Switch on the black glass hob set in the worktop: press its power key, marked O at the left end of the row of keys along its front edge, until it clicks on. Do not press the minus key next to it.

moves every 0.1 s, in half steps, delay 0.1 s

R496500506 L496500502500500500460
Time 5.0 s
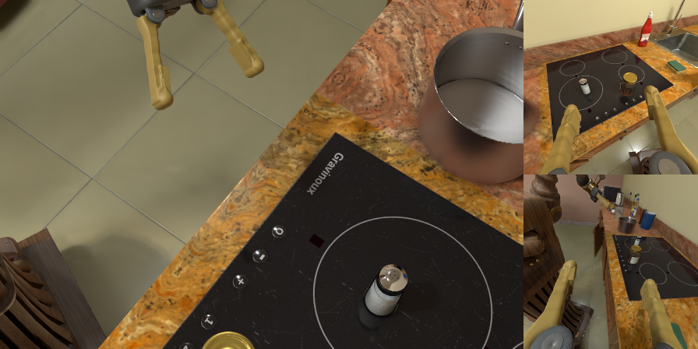C561 R403648259565536567568513427100e307602270 L494652359539549422420477445100e425583362

L504510504502500500460
L512528502502498500460
R498498502 L526554498504496498460
L538582494504492498460
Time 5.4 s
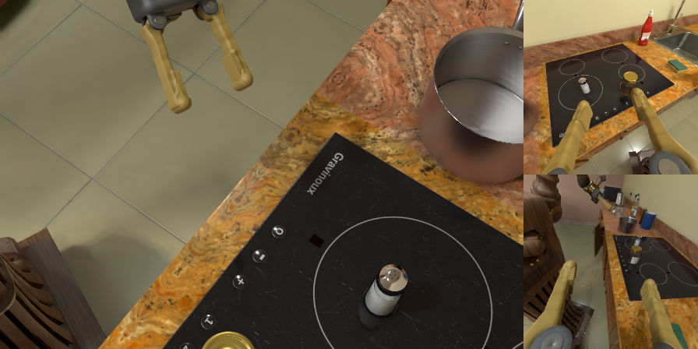C561 R402648259565536567567513427100e307602270 L495656358540550423420478444043e428584362

L546600490508490496460
L548610488508488496471
L546612490510488496500
L544614490512486496500
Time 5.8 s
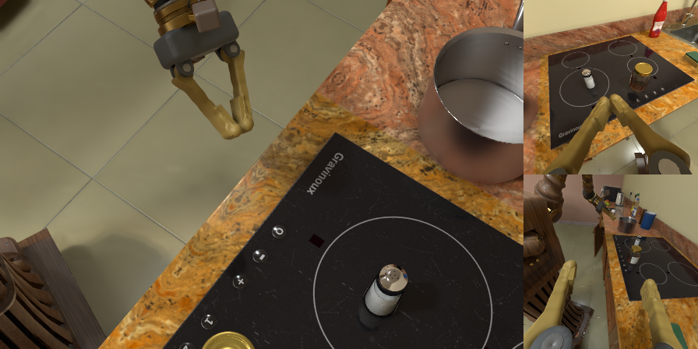C561 R403648259565536567567513427100e307602270 L503673355545552427423482439000e443592358

L544616490512486496500
L544616488514484494500
L542616488514482494500
L540616486516482494500
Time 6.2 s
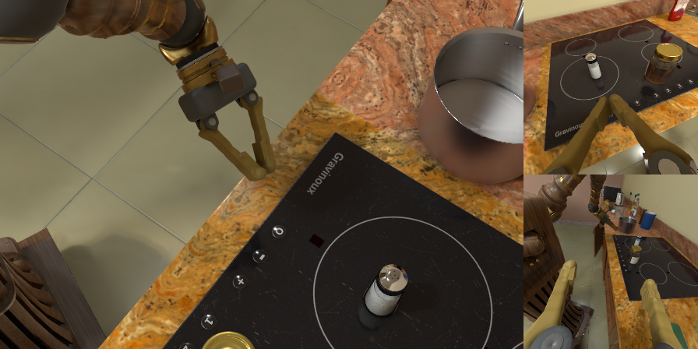C561 R403648259565536567567513427100e307602270 L511692353552555435428488432000e455604351

L534610488516482494500
L530602488514482494500
L524586490512484494500
L518566492510488496500
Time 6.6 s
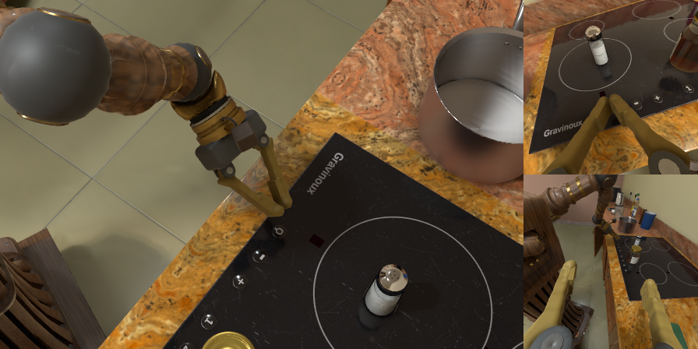C561 R403648259565536567567513427100e307602270 L517710350560558446435497424000e460619342

L510542496
L502520500504496498500
hold
hold
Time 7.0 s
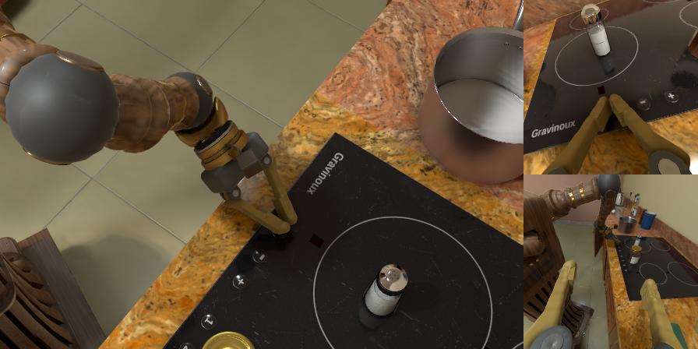C561 R403648259565536567567513427100e307602270 L518715349563559450438500422000e460623339

hold
L500500504
hold
L500504504
L500508502
L502512502
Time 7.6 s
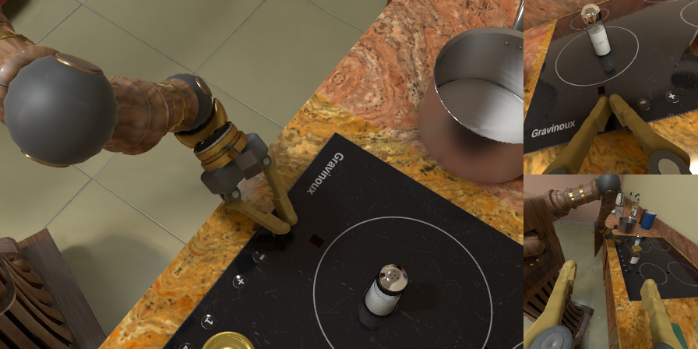C561 R403648259565536567568513427100e307602270 L518716349563559450438500422000e460624339

L502512502
L502512502
L500512502
L500512502
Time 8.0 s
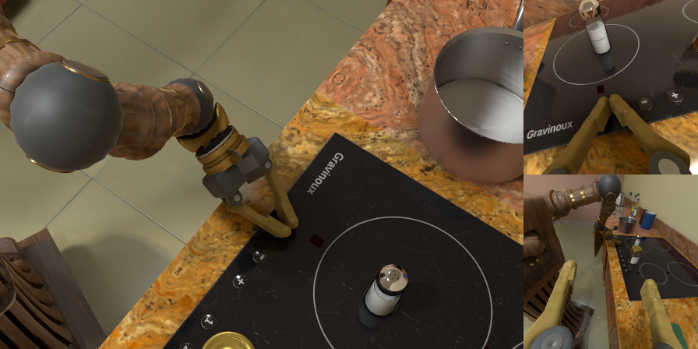C561 R403648259565536567567513427100e307602270 L519718349563559450438500422000e461626338

L502512502
R498500504 L498498502
hold
hold
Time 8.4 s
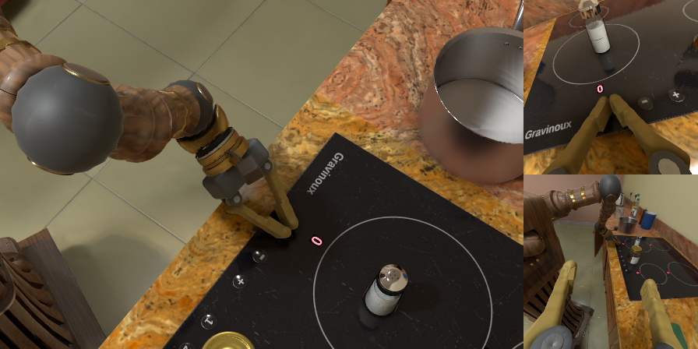C561 R402648259565536567567513427100e307602270 L519718349563559450438500422000e461626338

hold
hold
R498498504
L498492504
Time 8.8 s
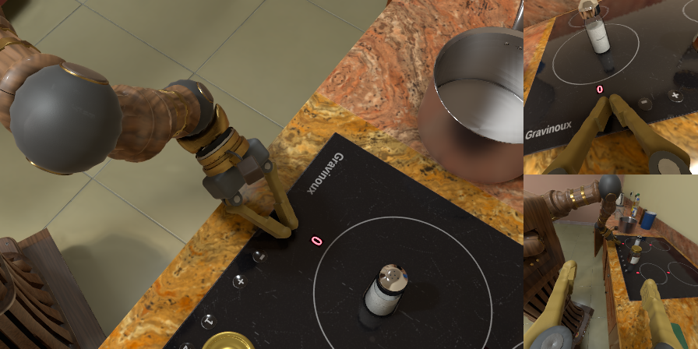C561 R402648259565536567567513427100e307602270 L519718349563559450438500422000e461626338

L496472506
L494448510
L488422514
L482410520500500500540
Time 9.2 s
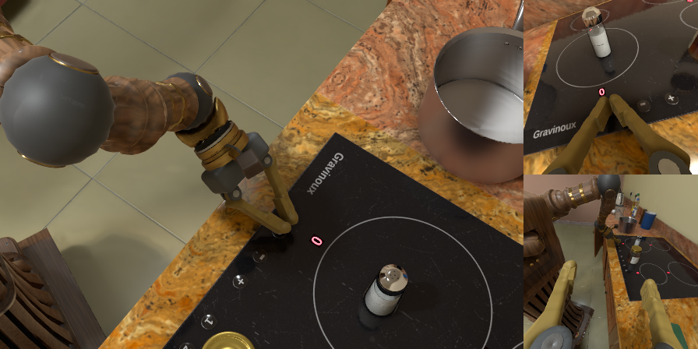C561 R403648259565536567568513427100e307602270 L518711349563559450438500422000e458620339

L474406524500500500540e442424510
L470414528500500500540
L470428528500500500540
L474446526500500500540
